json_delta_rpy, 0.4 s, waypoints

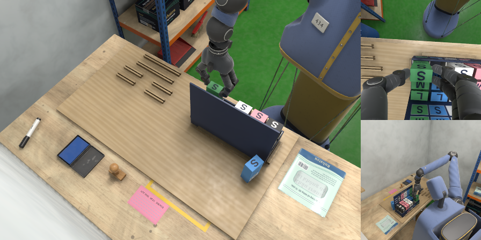R 554 -139 1057, 0 1 -100, -27 96 1, 49, tips 0 -35 176, 15 36 178, -15 36 178. Base. Camera 1016 328 1916, -28 -43 -86, -80 60 -5

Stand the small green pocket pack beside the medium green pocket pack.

{"arm": {"position": {"x": -0.1, "y": 0.2, "z": -26.6}, "rotation": {"roll": 0.1, "pitch": -0.1, "yaw": 0.0}, "grip": 0.23, "thumb": {"thumb_x": 0.0, "thumb_y": 7.6, "thumb_z": -1.5}, "index": {"index_x": 0.0, "index_y": -6.1, "index_z": -1.0}, "middle": {"middle_x": 0.0, "middle_y": -5.8, "middle_z": -1.0}}, "base": {"forward": -0.1, "left": 0.0, "turn_left": 0.0}}
